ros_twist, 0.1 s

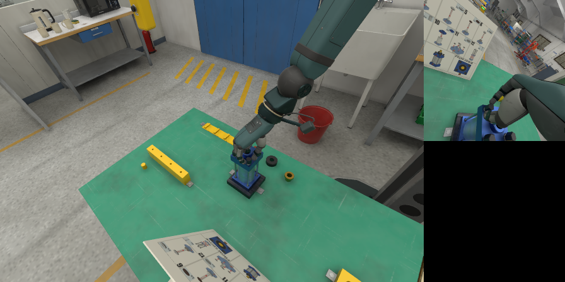R 384 556 182, 0 0 -100, 52 85 0, 8, tips 15 30 124, 16 62 125, 7 44 71. Base. Camera 184 859 645, 52 -46 -72, -74 -67 -11

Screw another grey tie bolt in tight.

twist: {linear: {x: 0.000, y: 0.000, z: 0.000}, angular: {x: 0.00, y: 0.00, z: 0.00}}
gripper: {position: 0.003}
thumb: {thumb_x: -0.036, thumb_y: 0.028, thumb_z: -0.002}
index: {index_x: 0.027, index_y: -0.024, index_z: -0.002}
middle: {middle_x: 0.000, middle_y: 0.000, middle_z: 0.000}
cmd_vel: {linear: {x: 0.000, y: 0.000}, angular: {z: 0.00}}
